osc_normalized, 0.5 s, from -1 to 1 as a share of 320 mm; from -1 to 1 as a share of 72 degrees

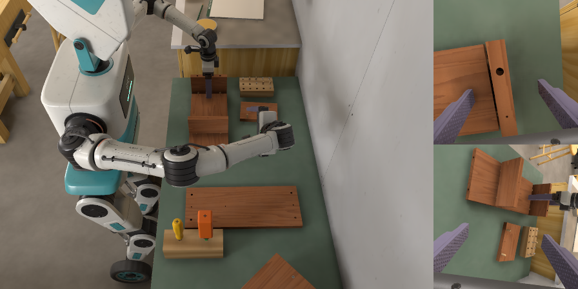R 540 -39 226, -24 70 -67, 0 69 72, 121. L 392 378 39, 0 1 -100, 1 100 1, 106. Base. Camera 420 -864 1180, 0 62 -78, 100 -1 -1

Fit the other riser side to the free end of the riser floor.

[0.000, 0.000, 0.000, 0.000, 0.000, 0.000, -0.90, 0.000, -0.002, 0.027, 0.000, 0.000, 0.000, -1.00, 0.000, 0.000, 0.000]
